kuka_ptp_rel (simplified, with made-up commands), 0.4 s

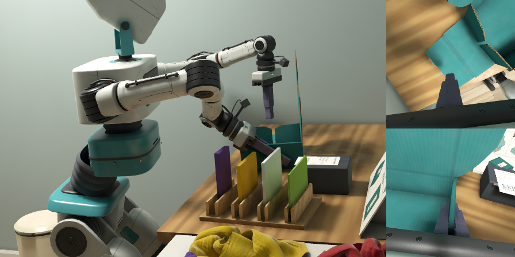R joints 103 15 -121 117 34 -79 120, 541 -47 32, 82 0 -58, -1 -100 0, 9. L joints 84 58 -69 91 87 -105 3, 489 351 86, 1 -2 -100, -50 -87 1, 0. Torso joints 208. Base. Camera 558 -1783 552, -16 96 -23, 99 14 -8

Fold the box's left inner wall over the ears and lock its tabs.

R: PTP_REL {A1 -0.34, A2 -0.64, A3 0.77, A4 2.15, A5 0.59, A6 -3.78, A7 2.30}
R: GRIP(5.2)
L: PTP_REL {A1 -2.04, A2 2.13, A3 -2.55, A4 -5.24, A5 -2.17, A6 3.88, A7 17.61}
L: GRIP(0.2)
SET_torso({t1 -3.2})
